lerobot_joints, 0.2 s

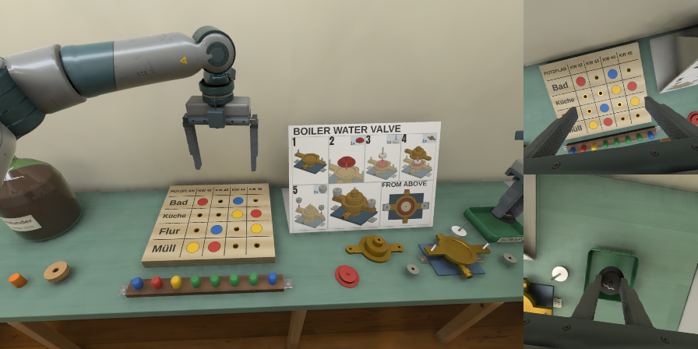R joints 100 63 -110 63 -81 82 -7, 628 -653 68, 0 0 -100, 9 -100 0, 35. L joints 104 27 -91 93 -78 94 -114, 624 114 209, 0 0 -100, 0 -100 0, 128. Torso joints 587. Base. Camera 142 2 564, 78 4 -62, 4 -100 0
{"right_j1.pos": 99.7, "right_j2.pos": 63.1, "right_j3.pos": -109.5, "right_j4.pos": 62.6, "right_j5.pos": -81.2, "right_j6.pos": 82.1, "right_j7.pos": -6.8, "right_grip.pos": 27, "left_j1.pos": 103.8, "left_j2.pos": 27.5, "left_j3.pos": -91.3, "left_j4.pos": 93.0, "left_j5.pos": -77.6, "left_j6.pos": 94.4, "left_j7.pos": -114.1, "left_grip.pos": 100, "t1.pos": 587.4, "forward.pos": 0.0, "left.pos": 0.0, "turn_left.pos": 0.0}

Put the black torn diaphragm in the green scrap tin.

{"right_j1.pos": 98.7, "right_j2.pos": 62.9, "right_j3.pos": -109.6, "right_j4.pos": 62.4, "right_j5.pos": -81.1, "right_j6.pos": 81.1, "right_j7.pos": -6.8, "right_grip.pos": 20, "left_j1.pos": 103.8, "left_j2.pos": 27.5, "left_j3.pos": -91.3, "left_j4.pos": 93.0, "left_j5.pos": -77.6, "left_j6.pos": 94.4, "left_j7.pos": -114.1, "left_grip.pos": 100, "t1.pos": 587.3, "forward.pos": 0.1, "left.pos": 0.0, "turn_left.pos": 0.0}
